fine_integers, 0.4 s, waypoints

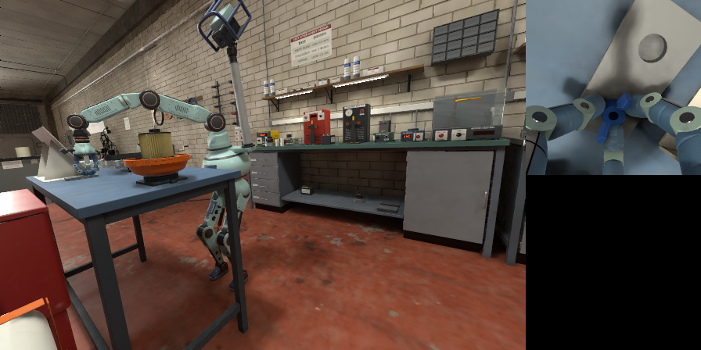R 603 -269 888, 1 0 -100, -13 -99 0, 19, tips 0 -17 148, 15 10 147, -15 9 147. Base. Camera 892 1106 1008, -77 -61 -18, -61 79 -7
60332,-26929,88772,31352,-1995,163,1908,0,-1693,14771,1525,963,14732,-1518,901,14740,0,0,0

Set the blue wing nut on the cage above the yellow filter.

60361,-26944,89256,31347,-1994,152,240,0,-1563,14643,835,509,14649,-1331,767,14612,-4,17,0
